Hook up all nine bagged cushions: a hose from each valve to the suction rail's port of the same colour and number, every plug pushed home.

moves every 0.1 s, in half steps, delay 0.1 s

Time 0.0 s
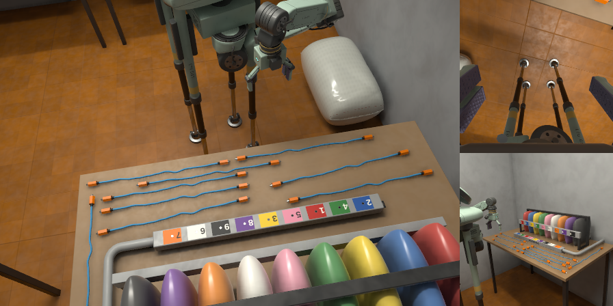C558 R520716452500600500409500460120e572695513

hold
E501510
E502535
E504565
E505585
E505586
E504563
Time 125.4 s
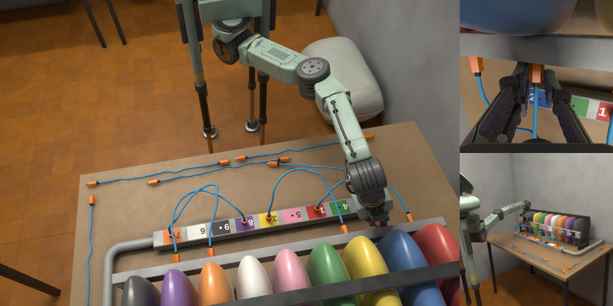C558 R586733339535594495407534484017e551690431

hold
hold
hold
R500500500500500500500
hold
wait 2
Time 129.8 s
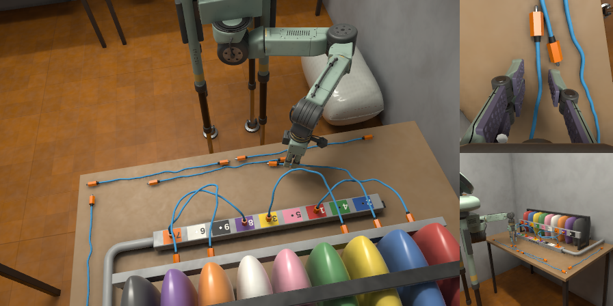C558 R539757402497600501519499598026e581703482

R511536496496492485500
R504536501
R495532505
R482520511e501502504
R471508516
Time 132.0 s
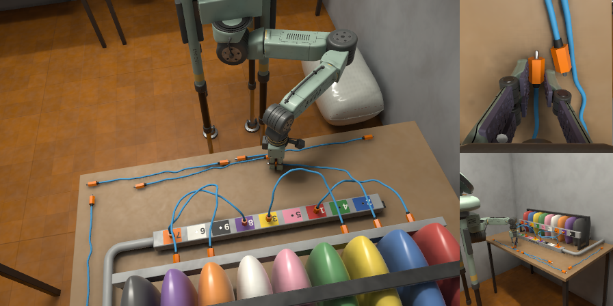C558 R526766406503600500516500599017e580705477

hold
hold
hold
R502472500500500498500
R509442497497502493500e497462504
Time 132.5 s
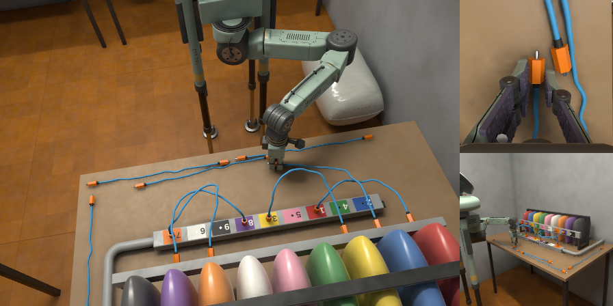C558 R526765406503600500516500599016e580704477

R532426487485512477500e494440511
R559428475474522460500e494436523
R580448468467526450500e496446538
R589476463466528448500e499464546
R591494462464528448500
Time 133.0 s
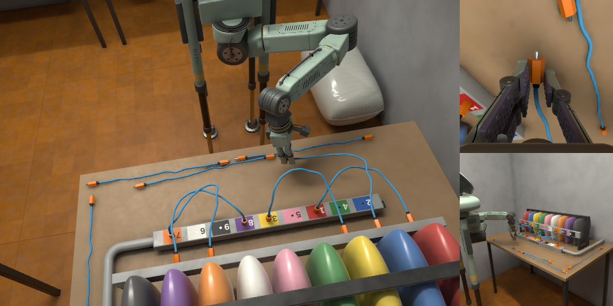C558 R539749400531593478533511594016e579690484

R587498463464528448500
R582496466466528448500
R582496466466528446500
R582496464464528448500
R581496462463528450500
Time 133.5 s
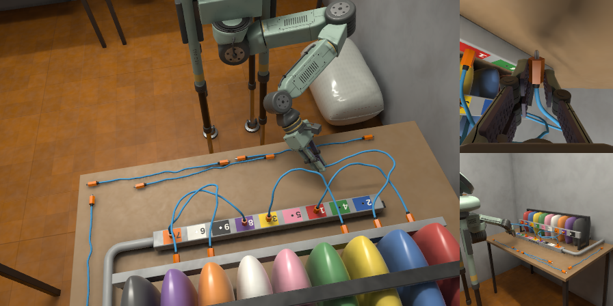C558 R562748390558557442562515577016e580692498

R580498452466528448500
R580504440466528448500
R573510420472524457500
R564516413480518471500
R546514428488512484500
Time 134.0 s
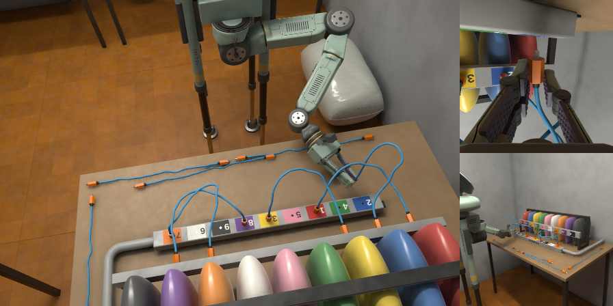C558 R582748376558515420581505559016e582705502

R527512456
R513506480
hold
hold
hold
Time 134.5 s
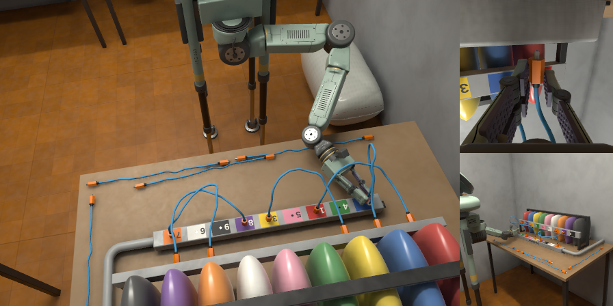C558 R589750366554507416584502554016e582711496

hold
hold
hold
R500502500
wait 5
R500500500500500498500
R498504500
R498508500
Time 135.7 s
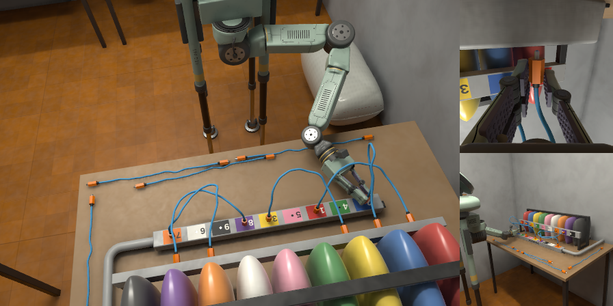C558 R589750366554506416584501554016e582711496

R500510500
R502510500498500500500
R500512500
R500512500
R500516500502500500500
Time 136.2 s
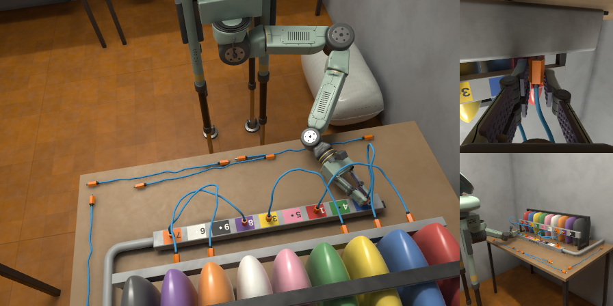C558 R588752366554505416584502554016e582714496

R500518500
R500520500
R500522498
R500526498
R500528498
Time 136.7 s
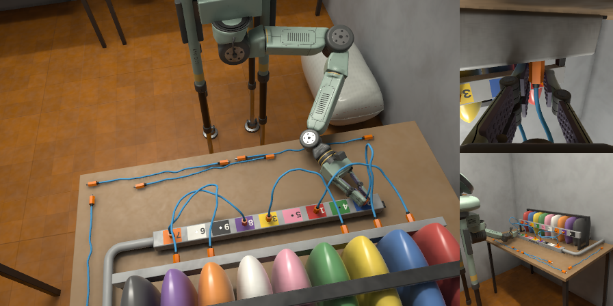C558 R588754366555503416584501555016e582716495

hold
R500518498
R500512498
R500508498e501486496
R500504500
